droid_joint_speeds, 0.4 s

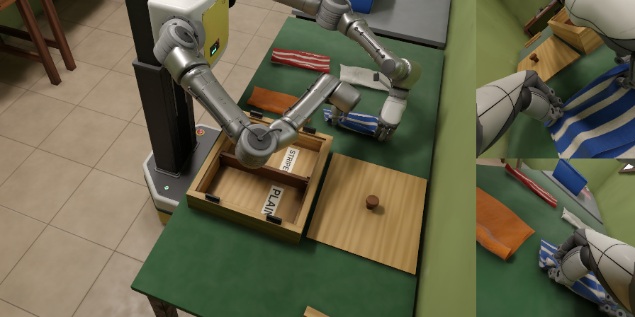R joints 59 41 -60 106 84 -61 -21, 592 -19 23, 0 0 -100, 1 100 0, 0, tips 17 38 133, 24 53 134, 6 51 136, -11 52 132. L joints 78 20 -67 52 106 -62 -52, 750 -41 25, 0 1 -100, 1 100 1, 0, tips 17 -40 136, 26 -52 135, 6 -52 136, -11 -52 131. Torso joints 627. Base. Camera 622 -1118 1064, -22 59 -77, 93 36 1

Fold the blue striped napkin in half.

[-0.01, 0.02, 0.01, 0.00, 0.01, 0.00, -0.02, 1.00, 0.000, 0.000, 0.000, 0.000, 0.000, 0.000, 0.000, 0.000, 0.000, 0.000, 0.000, 0.000, 0.00, -0.03, 0.00, -0.03, -0.01, 0.00, -0.01, 1.00, 0.000, 0.000, 0.000, 0.000, 0.000, 0.000, 0.000, 0.000, 0.000, 0.000, 0.000, 0.000, 0.000, 0.000, 0.000, 0.000]
